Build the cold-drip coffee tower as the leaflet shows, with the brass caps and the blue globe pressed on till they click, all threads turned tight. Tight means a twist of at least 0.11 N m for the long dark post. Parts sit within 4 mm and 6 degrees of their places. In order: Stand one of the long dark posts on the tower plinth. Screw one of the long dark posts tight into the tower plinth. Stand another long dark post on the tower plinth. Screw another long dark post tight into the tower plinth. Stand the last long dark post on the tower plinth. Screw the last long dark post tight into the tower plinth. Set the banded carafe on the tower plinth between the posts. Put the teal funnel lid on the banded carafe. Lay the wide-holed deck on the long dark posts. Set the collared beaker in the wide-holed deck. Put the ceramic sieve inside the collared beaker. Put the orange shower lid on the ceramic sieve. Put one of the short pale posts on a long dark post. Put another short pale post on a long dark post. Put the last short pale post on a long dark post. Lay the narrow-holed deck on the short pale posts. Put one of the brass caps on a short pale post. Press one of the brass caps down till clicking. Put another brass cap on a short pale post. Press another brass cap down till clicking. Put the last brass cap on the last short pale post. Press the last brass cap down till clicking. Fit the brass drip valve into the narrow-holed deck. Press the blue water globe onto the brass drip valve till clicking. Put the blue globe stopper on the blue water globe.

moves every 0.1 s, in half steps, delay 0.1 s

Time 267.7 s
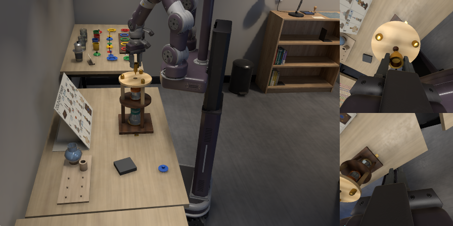C531 R461686735500600500525500597013e502573723 L462677666500600500578500562037e497568635

hold
L502514499
L501530497e478506519
Re498496501 L501528497e478504519
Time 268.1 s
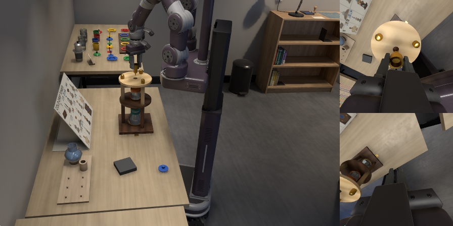C531 R461685735500600500525500597013e502573723 L462679666500600500578500562037e496569636

L502522499
L503524498
L503528498
L503532498
